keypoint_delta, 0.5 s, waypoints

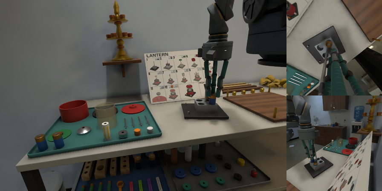R 276 189 568, 0 100 1, 99 0 10, 25. Base. Camera 286, -2 30 95, 100 7 0

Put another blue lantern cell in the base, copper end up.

R500521500508499501492499499 B500500500
